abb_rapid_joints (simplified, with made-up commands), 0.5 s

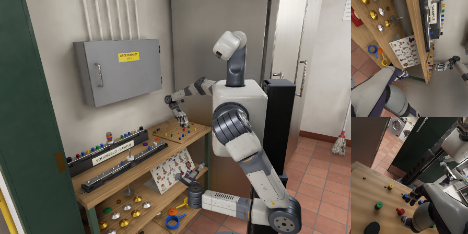R joints 85 67 -119 48 -55 106 17, 372 -591 55, -9 7 -99, -74 66 12, 32, tips 15 23 124, 24 71 126, 6 71 126, -10 40 66, -22 39 59. L joints -36 7 -14 122 77 -64 45, 215 -46 53, -29 -92 26, -64 38 66, 96, tips 15 12 123, 21 -106 124, 4 -106 125, -13 -107 122, -28 -104 102. Torso joints 692. Base. Camera 113 865 662, 20 -92 -34, -98 -20 -4
T_ROB_R: MoveAbsJ [84.9,67.0,-119.0,48.3,-54.9,106.0,17.1], v10, fine, tool0;
T_ROB_R: g_MoveTo 32.2;
T_ROB_R: Set_thumb [14.8,23.4,124.4];
T_ROB_R: Set_index [23.9,70.5,125.6];
T_ROB_R: Set_middle [6.2,70.7,125.5];
T_ROB_R: Set_ring [-9.7,40.4,65.8];
T_ROB_R: Set_little [-21.6,39.0,59.4];
T_ROB_L: MoveAbsJ [-35.7,7.3,-14.4,121.8,77.1,-64.2,44.6], v10, fine, tool0;
T_ROB_L: g_MoveTo 96.0;
T_ROB_L: Set_thumb [15.0,12.0,123.1];
T_ROB_L: Set_index [21.1,-105.7,124.2];
T_ROB_L: Set_middle [4.0,-106.2,125.3];
T_ROB_L: Set_ring [-12.5,-106.9,121.5];
T_ROB_L: Set_little [-28.1,-104.4,102.2];
Set_torso [692.4];
Set_base [0.0,0.0,0.0];

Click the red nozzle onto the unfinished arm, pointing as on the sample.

T_ROB_R: MoveAbsJ [81.5,65.4,-119.0,46.8,-54.6,103.8,14.4], v50, fine, tool0;
T_ROB_R: g_MoveTo 15.8;
T_ROB_R: Set_thumb [14.9,31.9,124.4];
T_ROB_R: Set_index [23.9,60.1,125.7];
T_ROB_R: Set_middle [6.2,61.0,125.6];
T_ROB_R: Set_ring [-9.7,40.4,65.7];
T_ROB_R: Set_little [-21.4,39.0,59.5];
Set_base [0.1,0.2,0.0];
